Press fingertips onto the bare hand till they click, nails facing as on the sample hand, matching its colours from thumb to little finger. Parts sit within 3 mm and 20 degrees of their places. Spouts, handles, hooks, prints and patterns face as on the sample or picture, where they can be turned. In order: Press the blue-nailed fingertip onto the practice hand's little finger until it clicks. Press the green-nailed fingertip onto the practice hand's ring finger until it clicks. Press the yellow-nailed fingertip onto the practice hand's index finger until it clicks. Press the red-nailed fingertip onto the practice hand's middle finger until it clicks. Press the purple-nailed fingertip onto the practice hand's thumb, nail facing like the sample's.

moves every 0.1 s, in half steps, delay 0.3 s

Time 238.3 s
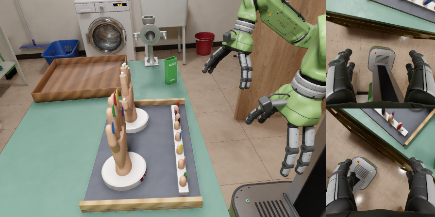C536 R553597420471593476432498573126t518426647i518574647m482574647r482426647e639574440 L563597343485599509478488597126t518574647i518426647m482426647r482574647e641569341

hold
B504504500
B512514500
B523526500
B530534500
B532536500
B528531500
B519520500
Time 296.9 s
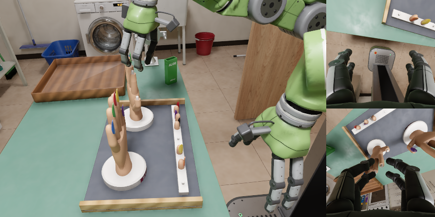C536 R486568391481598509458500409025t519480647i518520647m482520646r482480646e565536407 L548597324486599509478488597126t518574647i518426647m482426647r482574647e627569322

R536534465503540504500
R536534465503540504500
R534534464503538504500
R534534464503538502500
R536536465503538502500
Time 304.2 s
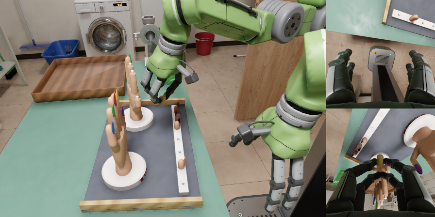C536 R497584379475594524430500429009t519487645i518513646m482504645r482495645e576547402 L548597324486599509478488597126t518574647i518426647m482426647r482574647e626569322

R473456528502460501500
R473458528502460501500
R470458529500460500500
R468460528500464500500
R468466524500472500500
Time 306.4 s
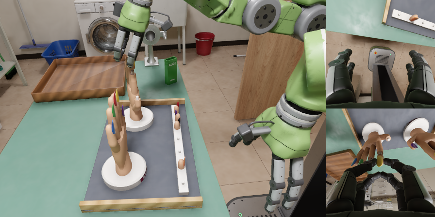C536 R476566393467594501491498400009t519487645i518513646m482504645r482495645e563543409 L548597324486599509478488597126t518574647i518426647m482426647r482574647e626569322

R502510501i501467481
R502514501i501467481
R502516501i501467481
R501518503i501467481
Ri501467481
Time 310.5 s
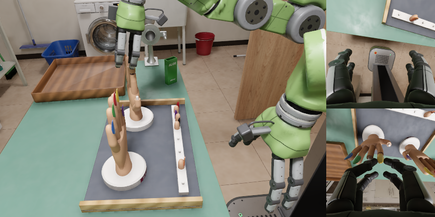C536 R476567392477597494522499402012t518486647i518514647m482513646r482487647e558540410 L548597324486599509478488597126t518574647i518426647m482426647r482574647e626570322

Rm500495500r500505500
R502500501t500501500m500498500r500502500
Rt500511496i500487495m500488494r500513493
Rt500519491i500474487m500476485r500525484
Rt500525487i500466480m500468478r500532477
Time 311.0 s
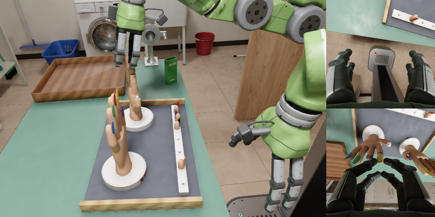C536 R476567392477597494523500403012t518486646i518514646m482507647r482493647e558540410 L548597324486599509478488597126t518574647i518426647m482426647r482574647e626570322

Rt500523487r500531479
Ri500468481m500470480
hold
R503502499t500522488
R503508499
R503516499
R503522499
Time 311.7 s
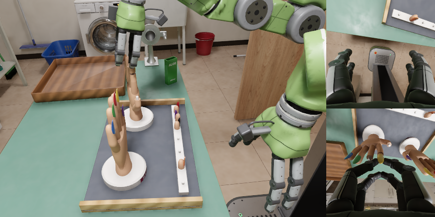C536 R476567392477597494523500403006t518489645i518512646m482505645r482496645e558540410 L548597324486599509478488597126t518574647i518426647m482426647r482574647e626570322

R502528501
R500534500
R500536500
R498538499
R500534500
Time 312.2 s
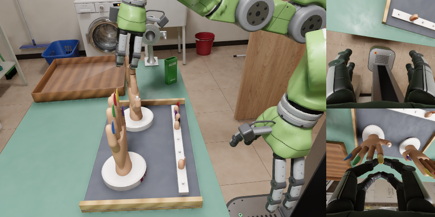C536 R476568392476597494523500403006t518490645i518512645m482505645r482496645e559541410 L549597324485599509478488597126t518574647i518426647m482426647r482574647e626570322

R500536500
hold
hold
R500518500t500512495i500483493m500484491r500517491
R500502500t500500501i500499500m500499500r500501500
R500490500t500499500i500501500m500501500r500499500
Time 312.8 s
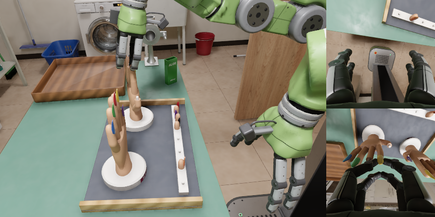C536 R476569392476597494523500403006t518489645i518511644m482505645r482496645e559542410 L549597324485599509478488597126t518574647i518426647m482426647r482574647e626570322

R502480501t500499500i500501500m500501500r500499500
R504476500t500498499i500501499m500501499r500499499
R506476501t500496500i500503500m500504500r500496500
R504474500t500493500i500507501m500511500r500488500
R506470501500502500500t500495501m500511501r500488501
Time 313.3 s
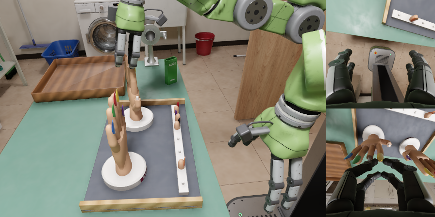C536 R476567392477597494523500403009t518487646i518513645m482508646r482493646e558540410 L548597324486599509478488597126t518574647i518426647m482426647r482574647e626570322

R524472506499508502500m500509501r500490501e512496502 Le498498499
R542478514500516504500t500499501i500503501
R556496520500526509500
R559512521499534511500
R561526522500536509500m500501500
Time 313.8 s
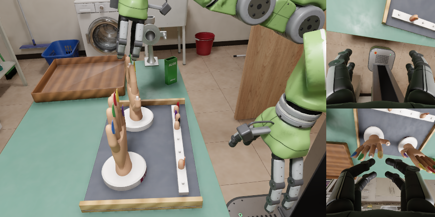C536 R479560393475597495519500402023t518480646i518519646m482519646r482481646e559537410 L548597324486599509478488597126t518574647i518426647m482426647r482574647e626569322

R556532522501538510500
R555536521501538510500
R555538521501538510500
R553538520502536508500
R552538522504536509500
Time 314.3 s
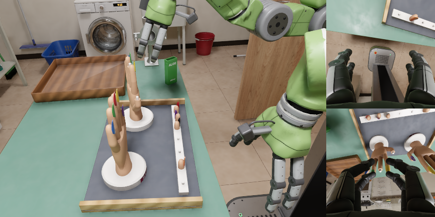C536 R493565398466594504489500401024t518480647i518520646m482520647r482480647e574549412 L549597324486599509478488597126t518574647i518426647m482426647r482574647e626569322

R550540521504538509500
R548542520505538507500
R545544518507536508500
R539548520507536508500
R527554517507538508500
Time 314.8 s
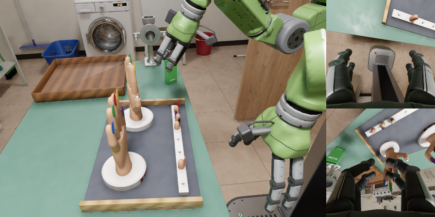C536 R506575404461590518457499410024t518480647i518520646m482520647r482480647e590559415 L548597324486599509478488597126t518574647i518426647m482426647r482574647e626569322

R512558516507538508500
R499562511508536507500
R491560504508534507500
R490560501508530507500
R493558501507524504500
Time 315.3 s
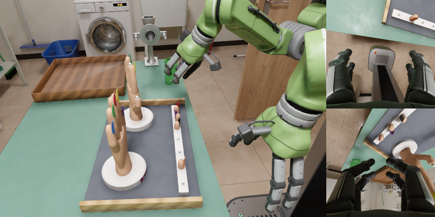C536 R512588410463586536429499429024t518480647i518520646m482520647r482480647e599565417 L549597324485599509478488597126t518574647i518426647m482426647r482574647e626569322

R496552500503514502500
R498542499
R500528500
R502518501
R502510501
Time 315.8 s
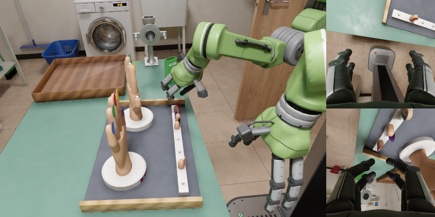C536 R510603410469582548416500446024t518480647i518520646m482520647r482480647e596569415 L548597324486599509478488597126t518574647i518426647m482426647r482574647e626569322

hold
hold
hold
hold
hold
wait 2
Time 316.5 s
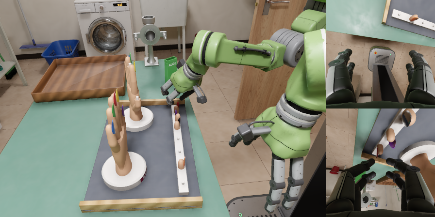C536 R510607410469582548416500446024t518480647i518520646m482520647r482480647e596570415 L548597324486599509478488597126t518574647i518426647m482426647r482574647e626569322

R501512503500504500500e500490500
R501526503500508500500
R501532503
R502528501500504500500
R502520501
R503514499
R503508499
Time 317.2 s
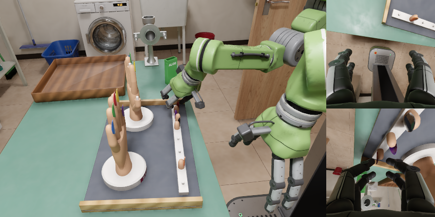C536 R510612411471582549414500449024t518480647i518520646m482520647r482480647e596570415 L548597324485599509478488597126t518574647i518426647m482426647r482574647e626569322

R502504501
R502502501
hold
hold
R502502501t500503500i500498500m500497500r500503500
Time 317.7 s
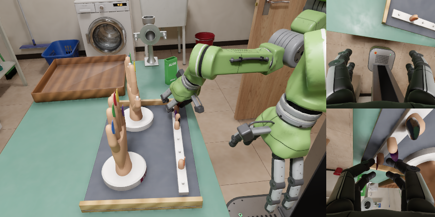C536 R510615411471582549414500449024t518480647i518520646m482520647r482480647e596571415 L548597324486599509478488597126t518574647i518426647m482426647r482574647e626569322

R501504503t500505500i500496500m500495500r500505500
Rt500505500m500495500
Rt500505500i500495500m500495500r500505500
Rt500505500i500495500m500495500r500505500
Rt501500500i500501500m500495500r500505500
Rm500495500r500505500
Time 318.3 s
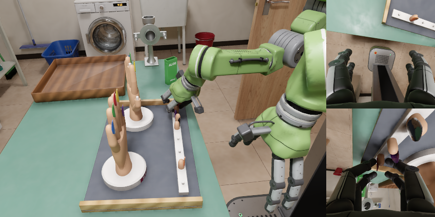C536 R510616411471582549414500449017t518484647i518518646m482517647r482484647e596571415 L548597324486599509478488597126t518574647i518426647m482426647r482574647e626569322

Ri500500499m500495500r500505500
Rm500495500r500505500
Rm500495500r500505500
Rt500506498i500493498m500494497r500506497
Rt500516494i500479492m500481490r500519490
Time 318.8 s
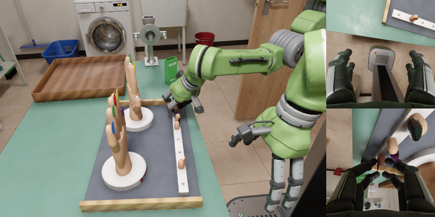C536 R510616411471582549414500449017t519485647i518518647m482510647r482490647e596571415 L548597324486599509478488597126t518574647i518426647m482426647r482574647e626569322

Rt500524489i500468484m500470481r500529481
Rt500524487i500466481m500468479r500531479
R503496499t499524487i500465481r500531479e502486501
R503486499t499521489i500469484m500472482r500528482e502484501
R502470501t500514493i500477490m500480489r500520489
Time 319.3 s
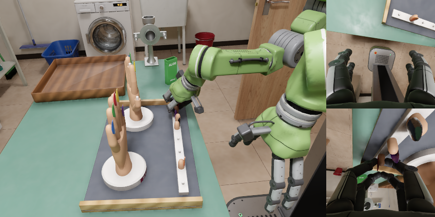C536 R510616411471582549414500449012t519488646i518516646m482505646r482495646e596571415 L548597324486599509478488597126t518574647i518426647m482426647r482574647e626569322

R500448500t500510496i500483494m500486493r500514493
R497428498
R491410495500504500500i500483493
R486396492500510500500
R479392488500512500500t500513495i500481492m500484492r500516492e447464473 Le500498500
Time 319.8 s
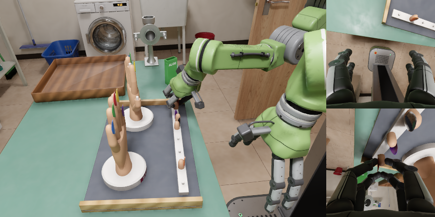C536 R510610411471582549414500449012t519488646i518516646m482505646r482495646e596568415 L548597324485599509478488597126t518574647i518426647m482426647r482574647e627569322

R470394483500514500500t500511495i500483493m500485493r500515493e438460468
R461398480500514500500e426454464
R452400480502512501500
R440410480502512501500
R430420482500512500500
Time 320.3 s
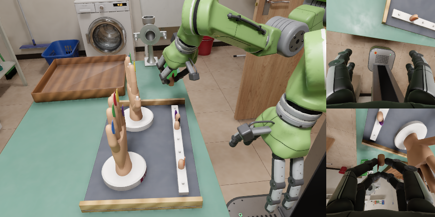C536 R505584408475582551410500456012t518488647i518516646m482505646r482495646e585559410 L549597324486599509478488597126t518574647i518426647m482426647r482574647e627568322

R427442487500510500500t500512495i500481492m500484492r500517492
R429464492500508500500t500515493i499478490m500480489r500520489
R441484495499504502500t500517492i499474488m500477487r500523487e447466484
R455496498t500520490i499471485m500474484r500526484e465474492 Le500500500
R470504500t500522489i499468483m500471482r500529482
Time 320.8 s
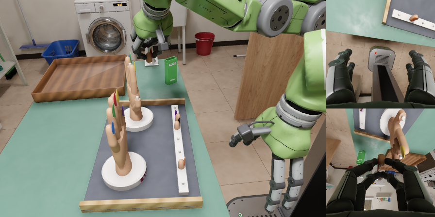C536 R489563403481582554406501466012t518488647i518516646m482505646r482495646e565540400 L548597324485599509478488597126t518574647i518426647m482426647r482574647e627568322

R481508501t500524487i499466480m500469479r500531479
R490508501t500521489i499469483m500472482r500528482
R497508501t500514493i499477489m500480489r500520489
R500504500t500510496i499483493m500486493r500514493
R502502501i499483493
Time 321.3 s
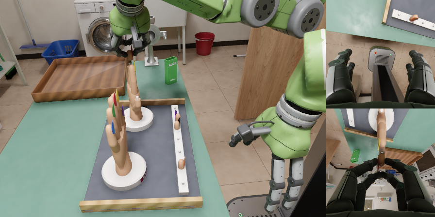C536 R478561402482582554405500468011t519488646i518515646m482505646r482495646e556535398 L548597324485599509478488597126t518574647i518426647m482426647r482574647e627568322

Ri499483493
Ri499483493
hold
hold
R502498501500492500500
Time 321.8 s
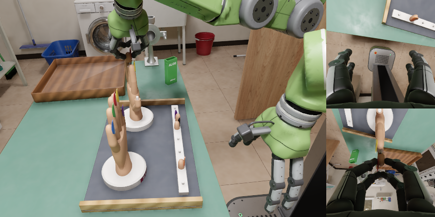C536 R477563402482582554405500468012t519487647i518515646m482506646r482495646e555536398 L548597324486599509478488597126t518574647i518426647m482426647r482574647e627568322

R503498502499484502500
R505498503499482502500
R505498503500486500500
R503498502500492500500
R502500501500496500500
Rt500512495i499483493
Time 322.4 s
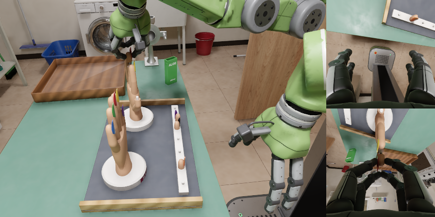C536 R477563402477582552408499460012t519487647i518515646m482506646r482495646e558539399 L548597324486599509478488597126t518574647i518426647m482426647r482574647e627568322

R502500501500498500500i499483493
R502498501i499483493
Ri499483493
Ri499483493
Ri499483493
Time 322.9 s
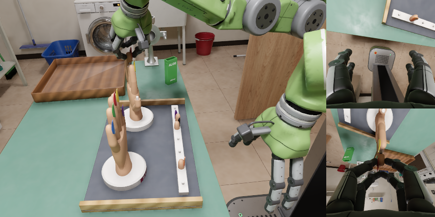C536 R477563402474582551410499456012t519487647i518515646m482506646r482495646e559540399 L548597324486599509478488597126t518574647i518426647m482426647r482574647e627568322

Ri499483493
R502502501i499483493
R502506501i498483493
R503508502i498483493
R503506502i498483493
R502506501i498483493
R502506501i498483493
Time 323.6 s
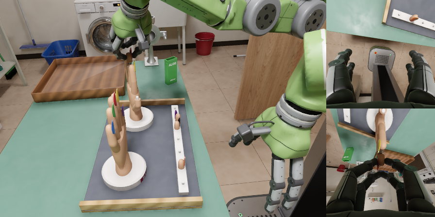C536 R477563402474582551410499456012t519487647i518515646m482506646r482495646e559540399 L548597324486599509478488597126t518574647i518426647m482426647r482574647e627568322

R502510501i498483493
R501514503t500514494i498480491m500482490r500518490
R501516503t500516492i498476489m500478488r500521488
R501518503t500519491i498473487m500475486r500524486
Rt501521490i498470485m500473483r500527483
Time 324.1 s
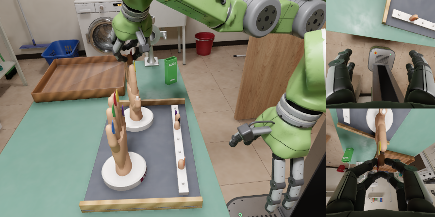C536 R477565402474582551410499456012t518487647i518515646m482506646r482495646e559541399 L549597324485599509478488597126t518574647i518426647m482426647r482574647e627568322

Rt501523488i498467482m500470480r500530480
Ri498466481m500469479r500531479
Rt500524487i498466481
Rt500518491i499474487m500476485r500524485
R499510502t500506498i499490497m500491496r500509496
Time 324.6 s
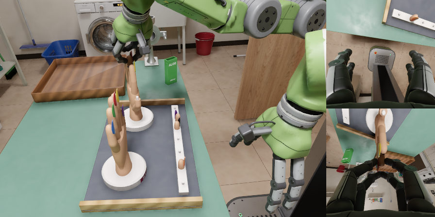C536 R477566402474582551410499456011t518488646i518515646m482505646r482495646e559542400 L549597324485599509478488597126t518574647i518426647m482426647r482574647e627568322

R499506502t500499500i500500501m500501500r500499500
R500506500t500499500i500501500m500501500r500499500
R500504500t500499500i500502500m500501500r500498500
R502500501t500499500i500502500m500502500r500498500
R502496501t500496500i500506500m500507500r500493500
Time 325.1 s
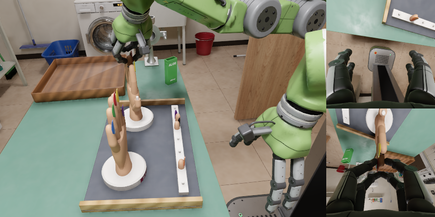C536 R477566402474582551410499456013t518486647i518516646m482506646r482494646e559542400 L549597324485599509478488597126t518574647i518426647m482426647r482574647e627568322

Rt500494499m500511500r500490500
R502496501500498500500i500503500r500490500
R502492501497492496500t500499500i500499500
R501484503496484491500
R499476502495476488500i500498500
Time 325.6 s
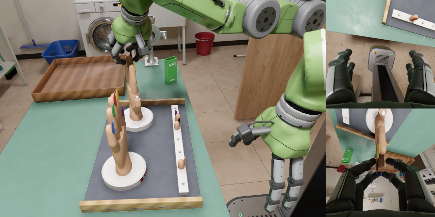C536 R477566402474582551410499456023t518481647i518521646m482512646r482488646e559542399 L548597324486599509478488597126t518574647i518426647m482426647r482574647e627568322

R496474503494472485500t500501500m500501500
R497480501493470484500
R497488501494468483500
R497496501494468483500
R497498501494468483500
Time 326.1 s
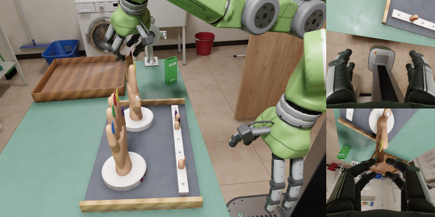C536 R476562402474586544419505442023t518480647i518520646m482519646r482481646e558539401 L548597324486599509478488597126t518574647i518426647m482426647r482574647e627568322

R497500501493468484500
R497500501493468484500
R498500499492468482500
R498500499492468482500
R498502499493468484500
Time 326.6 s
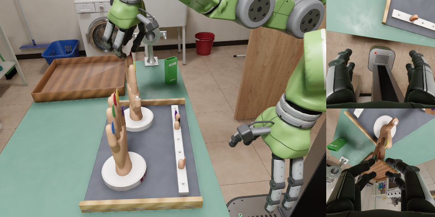C536 R475561401476592532440512421023t518481646i518520646m482519646r482481646e556536404 L548597324486599509478488597126t518574647i518426647m482426647r482574647e627568322

R498502499493468484500
R499500497494468483500
R501500498494468483500
R501502498493470484500
R499500497493468484500
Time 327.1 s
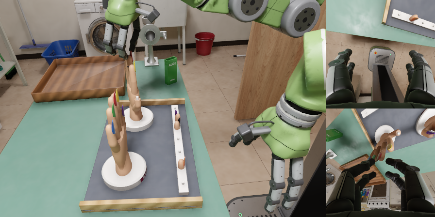C536 R474562400484597520468514406023t518481646i518520646m482519646r482481646e552533406 L548597324486599509478488597126t518574647i518426647m482426647r482574647e627568322

R499500497493468484500
R499500497494468483500
R499502497494468483500
R500502496493468484500
R502508497493470484500
